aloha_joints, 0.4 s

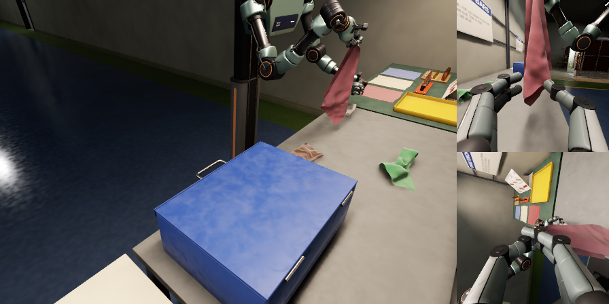R joints 29 10 113 73 -101 129, 517 -75 1256, 20 86 -47, 14 -50 -86, 0, tips 0 2 142, 12 -9 141, -12 3 148. L joints 16 9 51 109 -94 -22, 490 96 996, 10 -98 17, -100 -10 0, 35, tips 0 27 146, 12 -25 147, -12 -25 147. Torso joints 849. Base. Camera 888 -1325 1458, -55 64 -54, 76 65 0
[0.279, 0.163, 0.897, 1.897, -1.646, -0.383, 0.27, 0.000, 0.027, 0.146, 0.012, -0.025, 0.147, -0.012, -0.025, 0.147, 0.507, 0.177, 1.973, 1.267, -1.757, 2.252, 0.00, 0.000, 0.002, 0.142, 0.012, -0.009, 0.141, -0.012, 0.003, 0.148, 0.849, 0.000, 0.000, 0.000]

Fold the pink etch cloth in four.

[0.171, 0.131, 1.028, 1.950, -1.433, -0.403, 0.28, 0.000, 0.027, 0.146, 0.012, -0.025, 0.147, -0.012, -0.025, 0.147, 0.533, 0.068, 1.945, 1.016, -1.698, 2.297, 0.00, 0.000, 0.024, 0.126, 0.012, -0.020, 0.133, -0.012, -0.024, 0.131, 0.849, 0.000, 0.000, 0.000]
